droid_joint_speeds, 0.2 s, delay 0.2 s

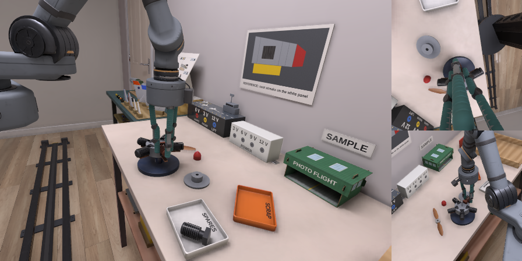R joints 28 21 28 131 -5 25 29, 382 -287 890, 0 1 -100, -100 -7 0, 30. Torso joints 776. Base. Camera 20 -674 1155, 74 57 -36, 63 -77 6

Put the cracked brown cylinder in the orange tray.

[0.01, 0.04, -0.10, -0.31, -0.20, 0.50, 0.31, 1.00, 0.000, 0.000, 0.000, 0.00]
